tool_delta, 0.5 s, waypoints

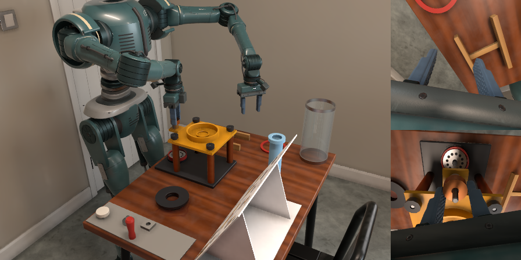R -98 628 1255, 1 100 0, 27 0 96, 35. L 212 667 1402, 0 100 0, -96 1 -29, 58. Base. Camera 818, -2 47 88, 100 4 0

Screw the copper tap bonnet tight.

R500501500500499589496 L500500500 B500500500
